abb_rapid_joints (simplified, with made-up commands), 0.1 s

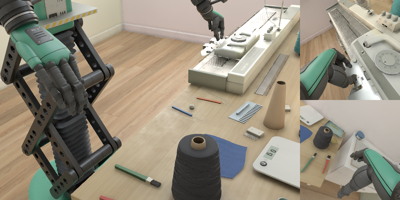R joints 86 90 -94 130 -126 56 -128, 421 -308 287, 0 0 -100, 100 0 0, 96, tips 15 -12 123, 21 106 124, 4 106 125, -13 107 122, -28 104 102. L joints 32 96 -87 88 32 -31 144, 258 683 77, 26 -6 -96, 3 -100 7, 11, tips 15 -29 124, 15 -67 126, 7 -44 74, -10 -40 66, -21 -39 59. Torso joints 330. Camera 897 -633 586, -54 68 -50, 79 61 -4
T_ROB_R: MoveAbsJ [85.6,89.8,-94.1,130.3,-125.9,55.6,-128.0], v10, fine, tool0;
T_ROB_R: g_MoveTo 96.0;
T_ROB_R: Set_thumb [15.0,-12.0,123.1];
T_ROB_R: Set_index [21.1,105.6,124.2];
T_ROB_R: Set_middle [4.0,106.3,125.3];
T_ROB_R: Set_ring [-12.5,106.7,121.6];
T_ROB_R: Set_little [-28.1,104.4,102.2];
T_ROB_L: MoveAbsJ [32.4,95.6,-87.5,87.5,32.2,-30.8,144.1], v10, fine, tool0;
T_ROB_L: g_MoveTo 11.0;
T_ROB_L: Set_thumb [15.5,-29.3,124.2];
T_ROB_L: Set_index [15.0,-66.6,125.7];
T_ROB_L: Set_middle [6.7,-44.0,74.2];
T_ROB_L: Set_ring [-9.9,-40.3,65.9];
T_ROB_L: Set_little [-21.4,-38.8,59.2];
Set_torso [330.5];

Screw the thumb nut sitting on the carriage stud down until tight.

T_ROB_R: MoveAbsJ [85.6,89.9,-94.1,130.4,-125.9,55.6,-128.0], v10, fine, tool0;
T_ROB_L: MoveAbsJ [32.3,95.3,-87.4,86.6,32.2,-30.5,143.9], v40, fine, tool0;
T_ROB_L: g_MoveTo 11.1;
T_ROB_L: Set_thumb [14.5,-28.3,124.2];
T_ROB_L: Set_index [15.0,-65.8,125.5];
T_ROB_L: Set_middle [6.6,-44.0,74.2];
T_ROB_L: Set_little [-21.2,-38.8,59.3];
